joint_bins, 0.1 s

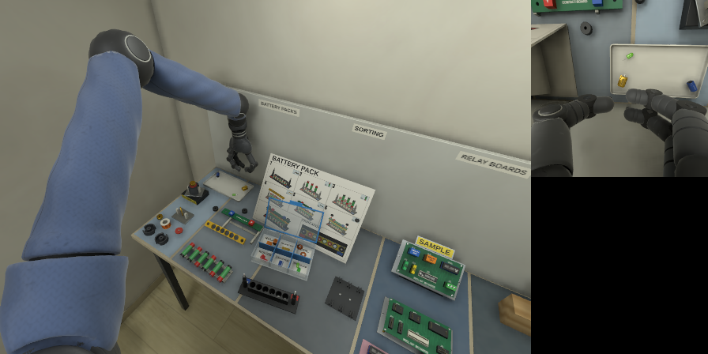R joints 126 32 123 79 37 42 138, 553 -951 124, -8 -1 -100, 98 18 -8, 15, tips 0 -20 159, 15 18 160, -15 18 160. Torso joints 660. Base. Camera -146 -382 845, 53 -54 -65, -71 -70 1

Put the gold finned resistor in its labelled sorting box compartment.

124 129 130 127 127 127 127 41 128 122 128 128 134 128 128 134 128 128 128 128 128
